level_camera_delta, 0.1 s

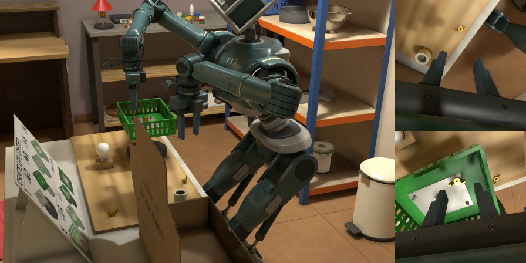R -220 595 1643, 0 100 0, -16 0 99, 44. L -24 594 1381, -1 100 0, 77 1 64, 44. Base. Camera 1522, 0 39 92, 100 0 0

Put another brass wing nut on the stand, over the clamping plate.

R494465534500500500500 L490546506501465500500 B500500500
